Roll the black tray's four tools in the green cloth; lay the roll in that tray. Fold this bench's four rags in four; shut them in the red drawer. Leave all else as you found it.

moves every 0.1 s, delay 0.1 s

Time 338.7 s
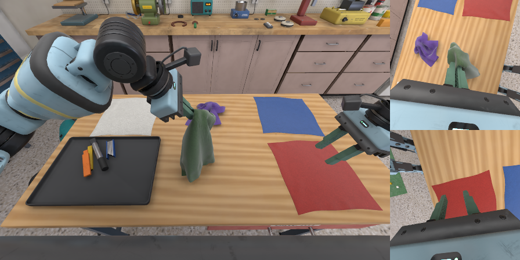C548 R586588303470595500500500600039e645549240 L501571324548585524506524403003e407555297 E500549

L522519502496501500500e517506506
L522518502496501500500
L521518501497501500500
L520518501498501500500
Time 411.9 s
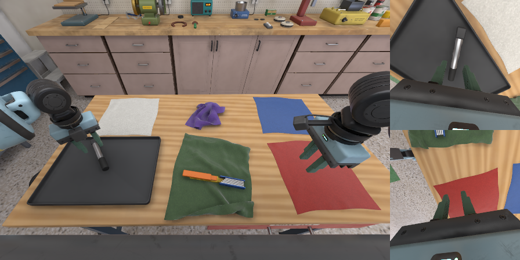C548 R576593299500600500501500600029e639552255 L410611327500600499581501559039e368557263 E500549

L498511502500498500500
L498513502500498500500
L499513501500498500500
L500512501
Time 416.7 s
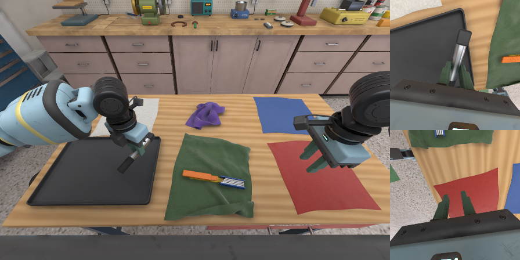C548 R576593299500600500501500600029e639552255 L457606319499600500586500448020e388559285 E500549

L520500496500515499500
L520500496500515500500
L520500496500515500500
L520501496500515500500
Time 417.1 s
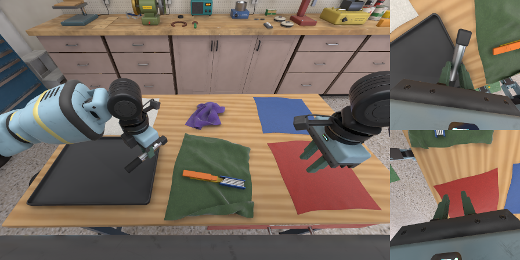C548 R576593299500600500501500600029e639552255 L464606317500600499574500433020e393560289 E500549

L521501496500515500500
L521500496500516500500
L520500496500515499500
L520501495500515499500e515498508
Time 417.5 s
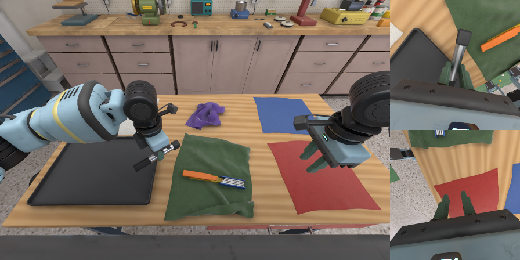C548 R576593299500600500501500600029e639552255 L473606315500600499556499417020e400561293 E500549

L520502495500515500500e516497509
L521501496500515500500
L521501496500515500500
L522501496500515499500
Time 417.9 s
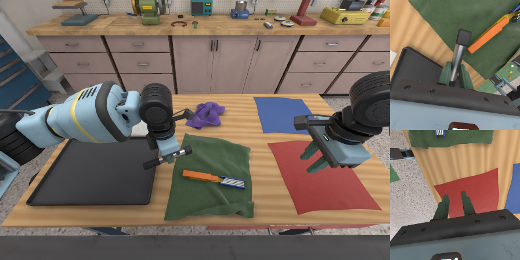C548 R576593299500600500501500600029e639552255 L484607313500600499533499406020e408560296 E500549

L522502496500514499500
L522502496500513500500
L522502496500513500500
L523502496500513500500
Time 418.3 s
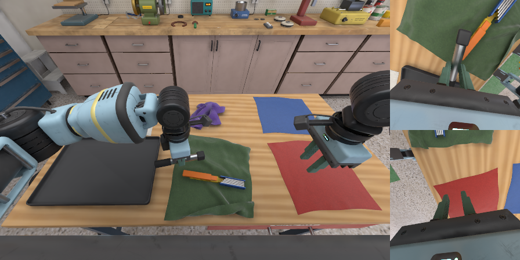C548 R576593299500600500501500600029e639552255 L493608311500600499514499401020e416560299 E500549

L523503497501513500500
L523503497501512499500
L524503497500511499500
L526504496500511500500
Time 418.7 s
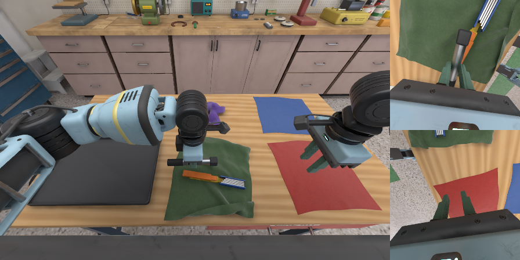C548 R576593299500600500501500600029e639552255 L502609310500600499498499400020e426561301 E500549

L530508497500511500500
L532512497500511500500
L524513498500508500500
L515513499500505499500
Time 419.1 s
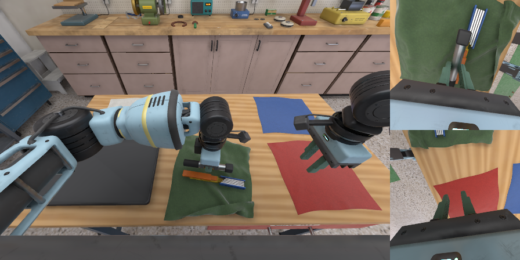C548 R576593299500600500501500600029e639552255 L514614309499600499483499401020e438563302 E500549

L507512499
L502510499e501501499
L500507500
L500505501
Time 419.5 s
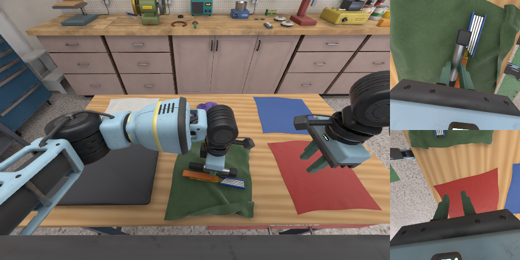C548 R576593299500600500501500600029e639552255 L516618309501600499481499402020e439564301 E500549

L499504500
hold
hold
hold
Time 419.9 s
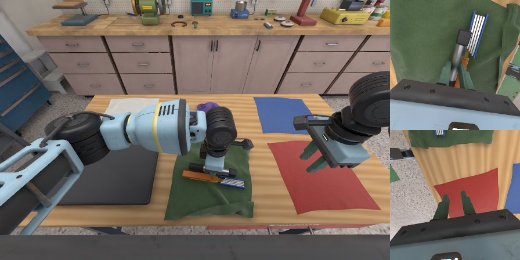C548 R576593299500600500501500600029e639552255 L516619309501600499481499402020e439565301 E500549

hold
L500502500
L500503500
L500500500
hold
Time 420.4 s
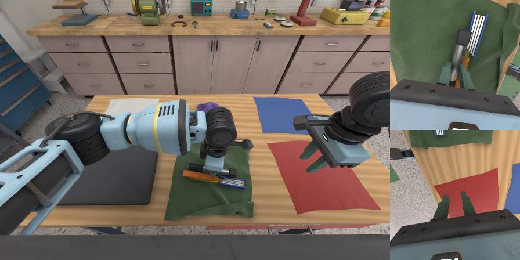C548 R576593299500600500501500600029e639552255 L516620309501600499481499402020e439565301 E500549

hold
hold
hold
hold
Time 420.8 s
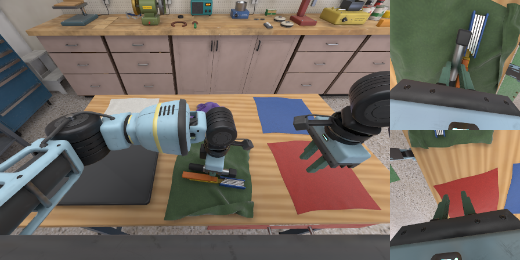C548 R576593299500600500501500600029e639552255 L516619309501600499481499402020e439565301 E500549

hold
L500500500500500500510
hold
hold
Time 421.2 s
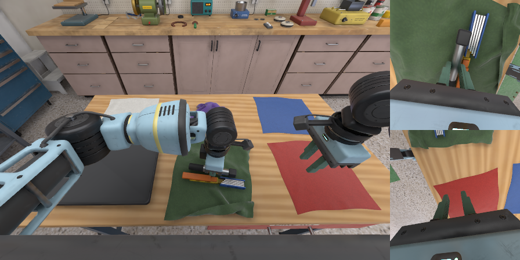C548 R576593299500600500501500600029e639552255 L516620309500600499481499402030e439565301 E500549

hold
hold
hold
R495503499 L500495500
R489507499 L500491500
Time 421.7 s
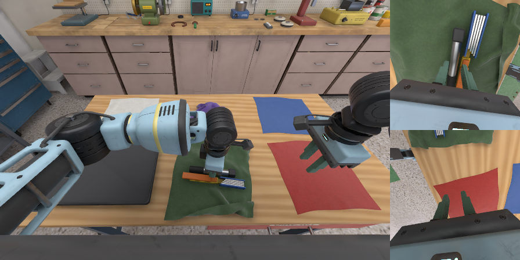C548 R576594299500600500501500600029e639552256 L516619309500600499481499402030e439565301 E500549

R484510498 L500487500
R481512497 L500486500
R478514496 L500487501
R476514495500500500503 L499491500
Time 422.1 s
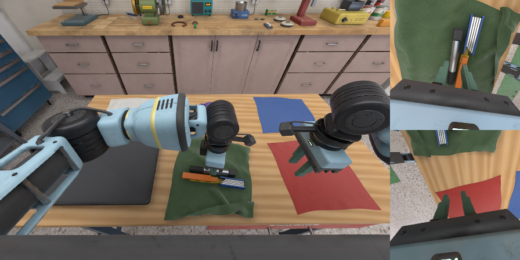C548 R568599297500600500501500600029e635556262 L516613309501600499481499402030e439562302 E500549

R475513494499501500500 L496494496
R475512493498502500507 L491497492500499500506
R473512491497503500500 L483498487
R471512490496504500507 L477499481500499500509
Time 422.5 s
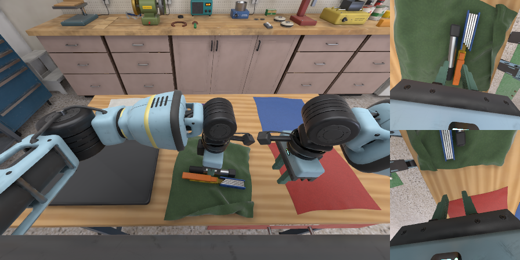C548 R557604294500600497504503600036e629561270 L512611306501600499482499402036e435562302 E500549

R471512489495505500500 L472499477500498500500
R473511488495505500500 L471500476
R476511488497503500500 L474500477
R479510489498502500500e484507513 L478501478499499501500
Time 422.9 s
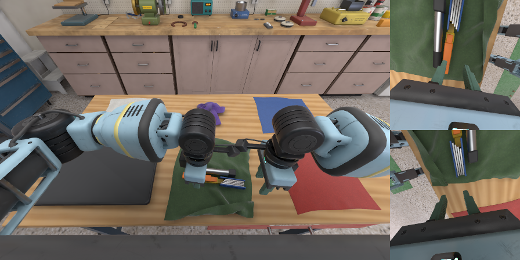C548 R544609288500600491510509599039e620567277 L499611295501600500484500401039e423564300 E500549

R481510488499502500500 L481502478
R483509488 L482504479e484501496
R484509488500501500500 L482506480
R486509489 L484507481
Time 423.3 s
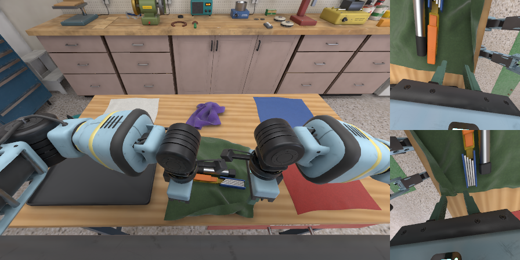C548 R538613284500599490512510599039e614570281 L492613287500600499485499401039e416565298 E500549

R490508491 L488507484
R493505493 L492505489
L496503494
hold
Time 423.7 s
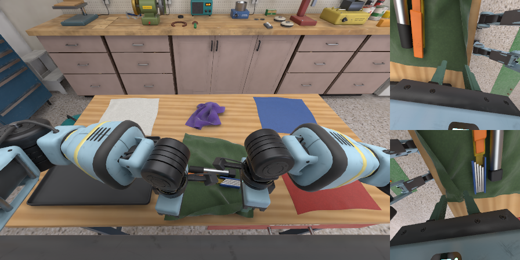C548 R535615281500599490512510599039e611573283 L488615282500600499485499401039e413567297 E500549

R500500500
L500500500
R500501500500500500503
R500503499501500500500 L500503500
R500506498503500500505 L499507499
R500509497504499500500 L499510498
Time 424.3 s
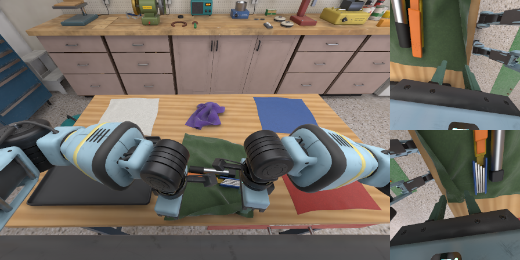C548 R534616280500600492512508599045e611574282 L488617282500600499485499401039e413567296 E500549

R500511496504498500503 L499512498501500499500
R500511496504498499500 L499513499
R500511496504498499500 L499512499
R500509497504499500500 L500510499
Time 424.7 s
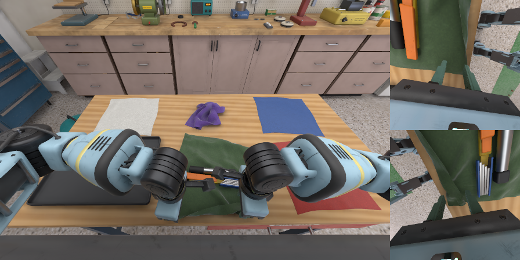C548 R534621279501600497510503599048e611576281 L488621281500600500485500401039e412571295 E500549

R501507498503499500500 L500507499
L500504499
R500501499500500500503
hold
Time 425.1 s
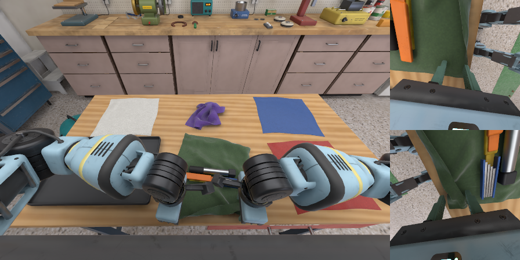C548 R535623278500600500509500600048e611577280 L488624281501600500485500401039e412572295 E500549

hold
L500500500
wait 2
L500501500
L500502500
L500503500
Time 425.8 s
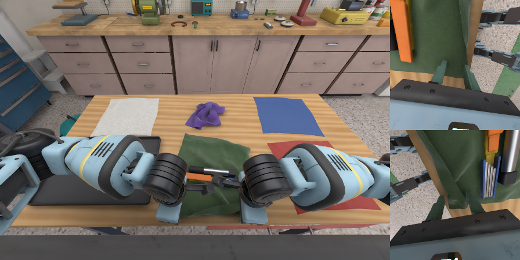C548 R535623278500600500509500600051e611577280 L488624281501600500485500401039e412572294 E500549

L500503500
L500503500
L500503500
L500504501500500500492
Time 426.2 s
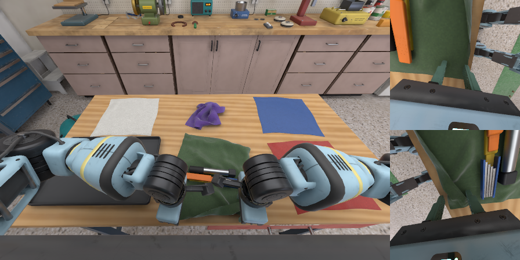C548 R535623278500600500509500600051e611577280 L488625281501600500484500401039e412572294 E500549

hold
L500503503500500500490
L500503503
L500503503500500500494
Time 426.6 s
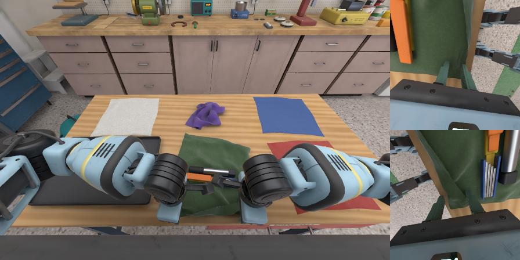C548 R535623278500600500509500600051e611577280 L488625281501600500484500401027e412572294 E500549

L500503504
L500503504501500500495
L501502503
L501502503500500500494
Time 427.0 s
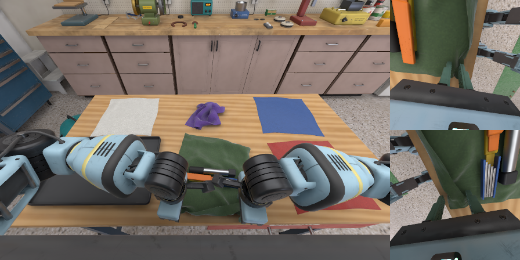C548 R535623278500600500509500600051e611577280 L488625283500600500484500401017e412572295 E500549

L500503503
L500503504500500500494
L500503506500500500494
L501503506
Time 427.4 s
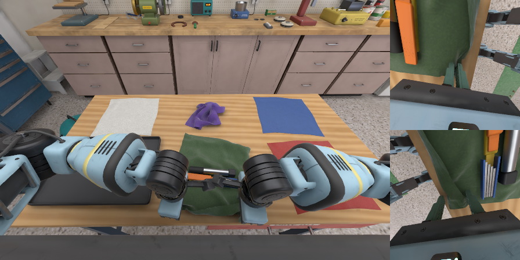C548 R535623278500600500509500600051e611577280 L488625284500600500484500401006e412572295 E500549

hold
hold
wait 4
R500501501
R500503501
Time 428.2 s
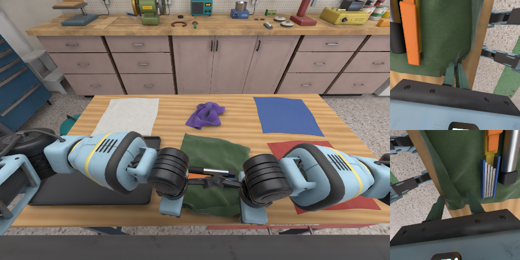C548 R535623278500600500509500600051e611577280 L488625285500600500484500401006e412572295 E500549

hold
R500503500
hold
R500503500
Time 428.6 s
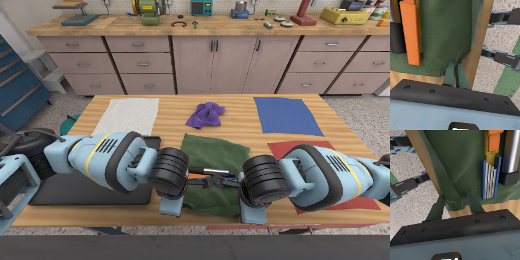C548 R535624278500600500509500600051e611578280 L488625285500600500484500401006e412572295 E500549

hold
R500503501
R500502501
R500502500
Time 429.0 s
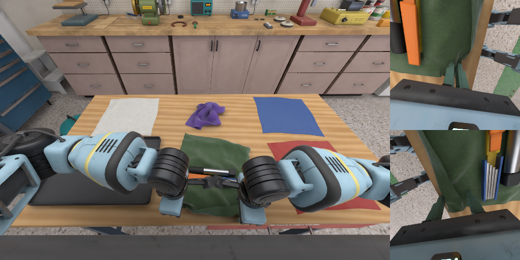C548 R535625278500600500509500600051e611578280 L488625285500600500484500401006e412572295 E500549

R500500501 L500500500
hold
L500501501
hold
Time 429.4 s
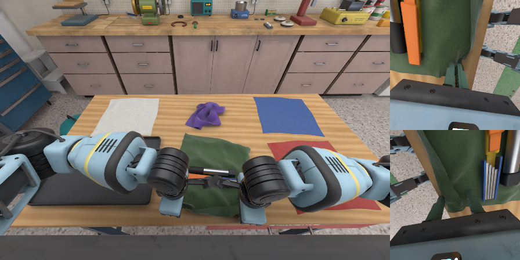C548 R535625278500600500509500600051e611578280 L488625285500600500484500401005e412571295 E500549

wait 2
R500499500
R500498500
R500498500
hold
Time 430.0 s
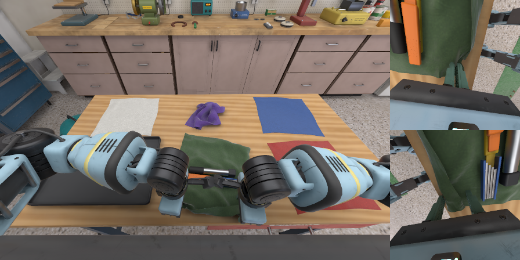C548 R535624278500600500509500600051e611578280 L488625285500600500484500401005e412571295 E500549

hold
R500501499500500500492
R499501498500500500484
R499501497
R500501497500500500490
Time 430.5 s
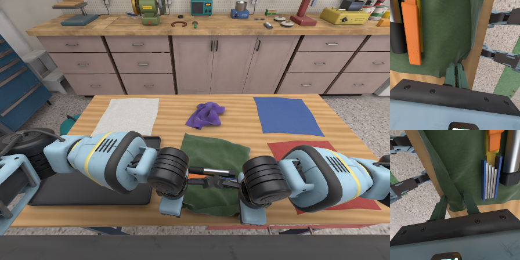C548 R534625278500600500509500600035e611578280 L488625285500600500484500401005e412571295 E500549

R500500497500500500490
R500500498500500500490
R500500498500500500490
R500500498500500500495
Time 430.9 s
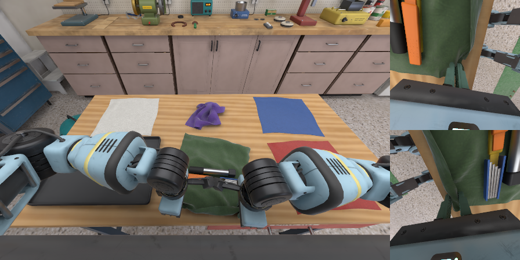C548 R534625276500600500509500600015e611578280 L488625285500600500484500401005e412571295 E500549

R500500498
R500500498500500500494
R499500497500500500494
R499501497
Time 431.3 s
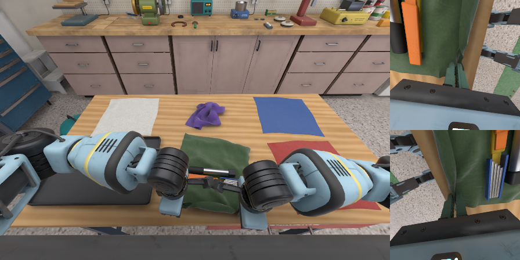C548 R534624275500600500509500600004e611579280 L488625285500600500484500401005e412571295 E500549

R500501498
hold
hold
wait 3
R500496501498501500500 L500496501499500500500
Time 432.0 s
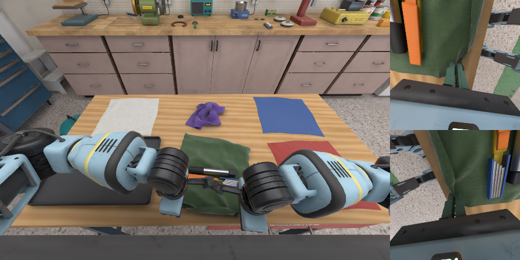C548 R534624275500600500509500600004e611579280 L488625285500600500484500401005e412571295 E500549

R500491503495503500500 L500490502498501500500
R500486506492504500500 L500484505497501500500
R501483507491504500500 L501481507496501501500
R501481508491503501500 L501480508495501501500
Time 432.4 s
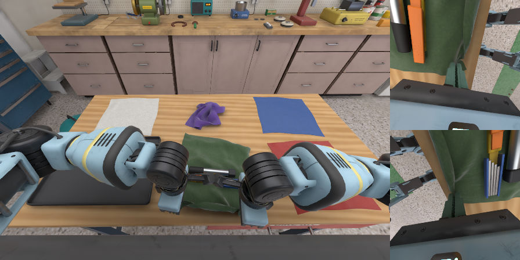C548 R534620276500600492513508599004e611576281 L488620286500600496483496401003e412568296 E500549

R501482510492502501500e502482507 L502480510495501500500
R501481514494501500500e502476509 L502480514494500500500
R502481517495500500500e500479508 L502481517494500500500
R503484518494500500500 L502483521493500500500
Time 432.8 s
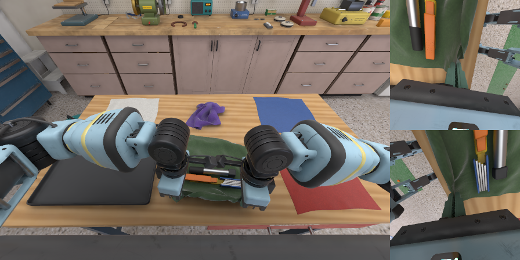C548 R535612282500598482516518597004e611568284 L489611291500599488483488402003e413563298 E500549

R503488519494500500500 L503488522493500500500
R503493521494500500500 L503493523493500500500
R503498521494500500500e498491505 L503498523492500500500
R503500521493500500500e498487506 L503501524491500500500
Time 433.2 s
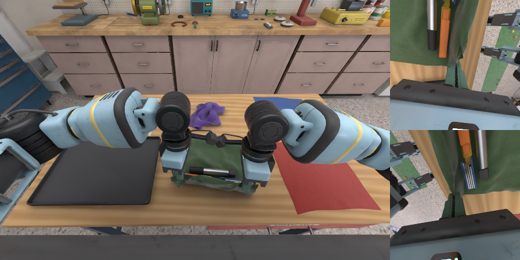C548 R536608291500596471516528595004e610564286 L491606302500597475482476405003e416562299 E500549

R504500522493500500500e495490506 L504501525490500500500
R504501522493500500500e493496505 L504501524490500500500
R503502521492500501500e492495507 L503503523490500501495
R503506519490500501500e490494508 L503508522489500501500e520494505
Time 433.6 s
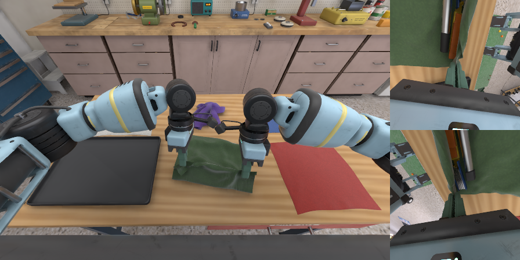C548 R538608300500593462516537591004e608561289 L492607311500593462482463409002e423562300 E500549

R503512518489500500500e487499508 L503514521489500500500e522495505
R503514515491500500500 L503517517491500500500e521501502
R502516512492500500500 L502520511493500500500
R501514509494500500500 L501520507495500500500
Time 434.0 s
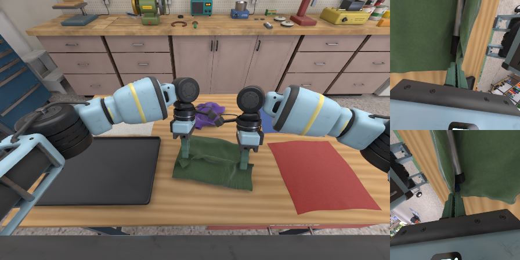C548 R539612307499586449516550585004e603562292 L493613318499586449482449416002e432562301 E500549

R501513507496500500500e491501504 L500520504496500500500
R502511505498500500500e494497503 L500518501497500500500
R501507504499500500500e496496503 L500513501
R500504502e497498502 L500508500
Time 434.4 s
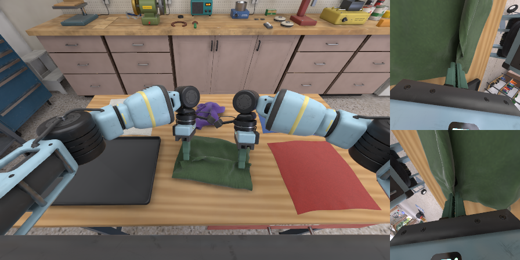C548 R539618310499583444516556582004e600563293 L493621320500583444482445419002e436566301 E500549

hold
hold
hold
hold
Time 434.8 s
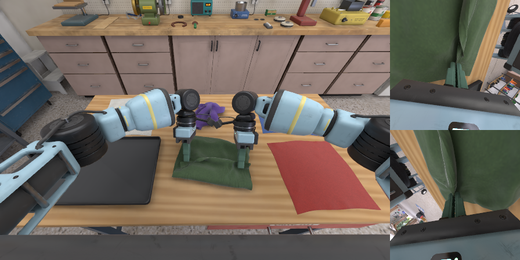C548 R539619310499583444515555582004e599562293 L493622320500583444482445419002e436566301 E500549

L500500500
R500500501500500500509 L500500500499500500511
R501500502 L501500502
R501499504499500500516 L501499505500500500515
R501499505 L501499506
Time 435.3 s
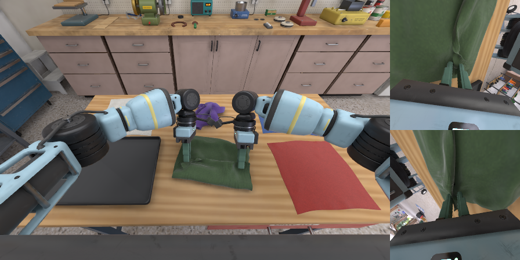C548 R540618311499583444516556581022e599562294 L494622321500582443482444419022e437566301 E500549

R500499505500500500500 L501499505
hold
R500499501 L500499501
hold
